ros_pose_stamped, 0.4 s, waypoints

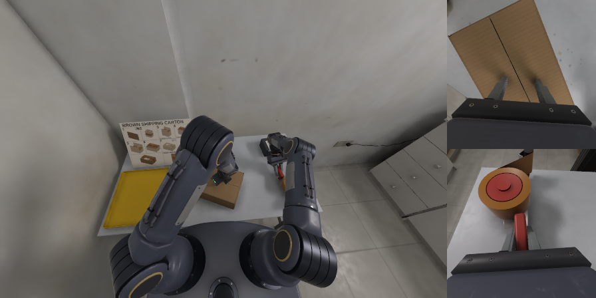R 481 -368 38, -64 -17 -75, -26 97 1, 22. L 415 -2 119, 20 16 -97, 62 -78 0, 59. Base. Camera 49 -6 867, 61 -2 -79, -4 -100 0
right_pose: {position: {x: 0.4814, y: -0.3685, z: 0.0377}, orientation: {x: 0.122, y: -0.927, z: 0.043, w: 0.352}}
right_gripper: {position: 0.0219}
left_pose: {position: {x: 0.4154, y: -0.0015, z: 0.1185}, orientation: {x: -0.936, y: -0.326, z: -0.124, w: 0.043}}
left_gripper: {position: 0.0591}
base: {forward: 0.0000, left: 0.0000, turn_left: 0.000}

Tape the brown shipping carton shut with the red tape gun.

right_pose: {position: {x: 0.4908, y: -0.3520, z: 0.1251}, orientation: {x: 0.171, y: -0.927, z: 0.014, w: 0.332}}
right_gripper: {position: 0.0000}
left_pose: {position: {x: 0.4134, y: 0.0008, z: 0.1142}, orientation: {x: -0.936, y: -0.325, z: -0.123, w: 0.045}}
left_gripper: {position: 0.0596}
